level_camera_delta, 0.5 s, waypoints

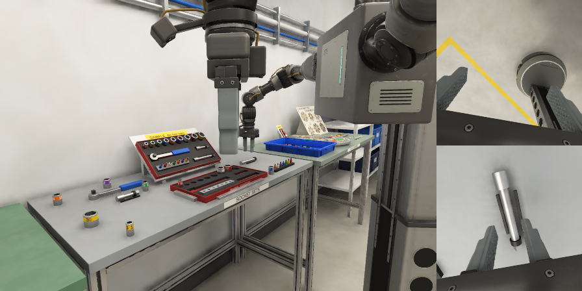R 167 300 1455, 0 100 0, -74 1 68, 34. L 16 53 353, 0 100 0, 9 0 100, 110. Base. Camera 1255, 0 18 98, 100 2 0

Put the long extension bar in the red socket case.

R500556501501500500500 L500501499 B500500500
